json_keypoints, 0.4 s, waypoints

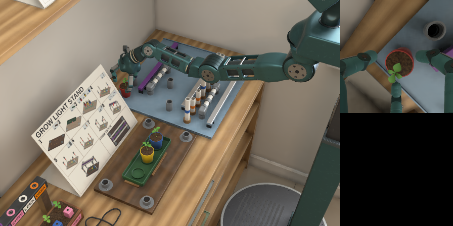R 778 42 83, 25 7 -97, -93 -26 -26, 69, tips 0 -43 152, 37 21 152, -37 21 153. Base. Camera -64 1197 1327, 33 -62 -71, -88 -47 0
{"arm": {"points": [748.5, 33.1, 198.5, 819.4, 53.3, 93.9, 737.0, 30.4, 71.1], "thumb": [0.0, -42.7, 152.2], "index": [37.1, 21.4, 152.2], "middle": [-36.6, 21.1, 152.7]}, "base": [0.0, 0.0, 0.000]}

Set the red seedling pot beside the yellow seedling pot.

{"arm": {"points": [748.3, 33.0, 173.9, 819.3, 53.1, 69.4, 736.9, 30.2, 46.5], "thumb": [0.0, -42.9, 152.3], "index": [37.3, 21.8, 152.3], "middle": [-36.9, 21.1, 152.7]}}
